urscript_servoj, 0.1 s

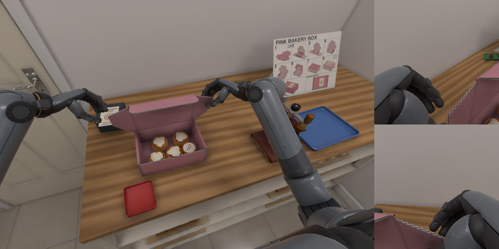R joints 8 29 6 117 56 -66 29, 595 -241 1051, 17 67 -72, 98 -7 17, 26, tips 17 26 123, 25 68 124, 6 69 124, -15 70 121. L joints 25 41 -12 114 67 -68 22, 595 131 1080, -4 -50 -86, -91 39 -18, 25, tips 17 -27 123, 25 -67 124, 6 -70 124, -15 -70 121. Torso joints 713. Base. Head -17 47. Camera 126 -22 1467, 65 -19 -73, -29 -96 0
servoj([0.1403, 0.5135, 0.1122, 2.0364, 0.9770, -1.1447, 0.5133]) # right
rq_move(185) # right
set_thumb([0.017, 0.026, 0.123]) # right
set_index([0.025, 0.068, 0.124]) # right
set_middle([0.006, 0.069, 0.124]) # right
set_ring([-0.015, 0.070, 0.121]) # right
servoj([0.4387, 0.7228, -0.2095, 1.9849, 1.1647, -1.1851, 0.3868]) # left
rq_move(189) # left
set_thumb([0.017, -0.027, 0.123]) # left
set_index([0.025, -0.067, 0.124]) # left
set_middle([0.006, -0.070, 0.124]) # left
set_ring([-0.015, -0.070, 0.121]) # left
set_torso([0.713])
set_base([0.000, 0.000, 0.0000])
set_head([-0.2902, 0.8240])

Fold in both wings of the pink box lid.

rq_move(188) # right
set_index([0.026, 0.068, 0.124]) # right
set_middle([0.006, 0.070, 0.124]) # right
servoj([0.3766, 0.6809, -0.2254, 2.0526, 1.0078, -1.1386, 0.5925]) # left
rq_move(177) # left
set_thumb([0.017, -0.023, 0.124]) # left
set_index([0.025, -0.069, 0.125]) # left
set_ring([-0.015, -0.069, 0.121]) # left
set_base([0.000, 0.000, -0.0002])
set_head([-0.2885, 0.8243])
